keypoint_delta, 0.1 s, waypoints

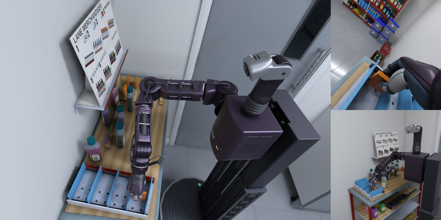R -6 856 315, 2 100 -3, -14 -2 -99, 7, tips 13 27 104, 20 47 105, 5 48 105, -9 36 47, -19 35 43. Base. Camera 954, 9 73 68, 99 -12 0

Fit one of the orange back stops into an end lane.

R500505501499500492501501507t502511496i499492497m500496498r500500500l501499500 B500500500
